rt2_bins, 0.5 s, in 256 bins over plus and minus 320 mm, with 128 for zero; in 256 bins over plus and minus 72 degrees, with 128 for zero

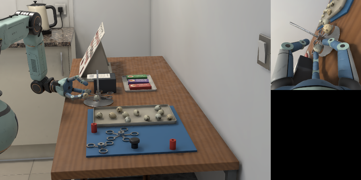R 474 146 52, 54 -84 0, 2 1 -100, 42, tips 0 -29 146, 25 14 146, -25 15 146. Base. Camera -391 -1524 637, 54 79 -30, 82 -57 -1

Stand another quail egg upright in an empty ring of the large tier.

0 115 115 129 130 132 171 180 128 128 128 128 128 128 128 128 128 128 128 128
